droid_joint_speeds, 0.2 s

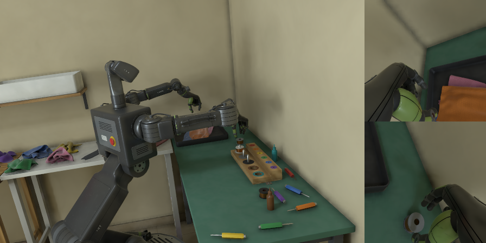R joints 93 38 -99 81 -112 55 -137, 635 -190 59, 1 -2 -100, 99 15 0, 53, tips 15 13 124, 23 81 125, 6 81 125, -10 40 66, -22 39 59. L joints 91 33 -80 68 -109 64 -152, 675 190 148, 3 -4 -100, -99 16 -4, 25, tips 15 -19 124, 15 -75 125, 6 -43 74, -10 -40 66, -21 -39 60. Torso joints 280. Base. Camera -655 -1244 663, 62 73 -29, 74 -67 -12

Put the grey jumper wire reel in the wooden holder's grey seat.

[-0.02, -0.02, -0.01, -0.02, -0.02, -0.01, 0.01, 0.45, 0.000, 0.000, 0.000, 0.000, 0.000, 0.000, 0.000, 0.000, 0.000, 0.000, 0.000, 0.000, 0.000, 0.000, 0.000, 0.00, 0.00, 0.00, 0.00, 0.00, 0.00, 0.00, 0.74, 0.000, 0.000, 0.000, 0.000, 0.000, 0.000, 0.000, 0.000, 0.000, 0.000, 0.000, 0.000, 0.000, 0.000, 0.000, 0.000, 0.000, 0.000, 0.00]
